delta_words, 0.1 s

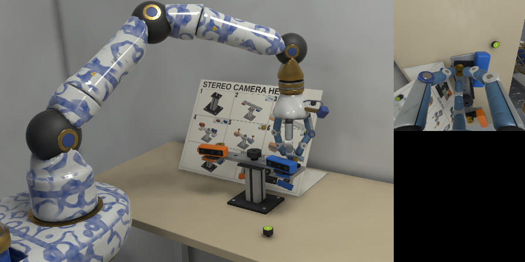R 205 438 1160, 0 100 0, -98 0 -19, 22, tips 0 -16 147, 14 8 147, -23 11 150. Base. Camera 603, -2 30 95, 100 7 0

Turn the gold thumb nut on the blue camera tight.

R right 0 ccw 24 close 6t500500500i500501501m509497497 B500500500
